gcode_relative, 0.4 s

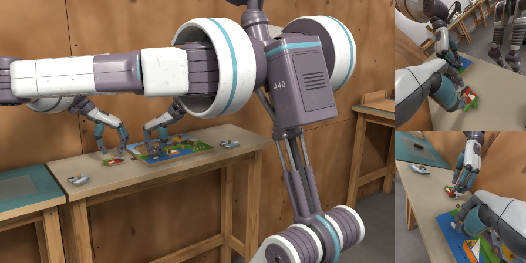R 544 98 39, 3 4 -100, 82 57 5, 0, tips 22 46 154, 34 68 155, 9 66 155. L 620 245 58, -2 -3 -100, 34 94 -4, 34, tips 21 -31 153, 33 -85 155, 9 -85 154. Base. Camera -664 704 552, 79 -53 -31, -56 -83 -1

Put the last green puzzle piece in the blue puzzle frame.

T1 G91 G1 X0.0 Y0.0 Z0.0 A0.0 B0.0 C0.0 S20.4
T1 M100 (thumb) -1.0 -18.4 1.9
T1 M100 (index) 0.9 13.5 0.8
T1 M100 (middle) 0.2 18.7 2.2
T2 G91 G1 X1.4 Y2.1 Z-15.9 A0.0 B0.0 C0.0 S21.8
T2 M100 (thumb) 0.2 -5.9 0.1
T2 M100 (index) 0.2 8.2 0.6
T2 M100 (middle) 0.0 6.3 0.6
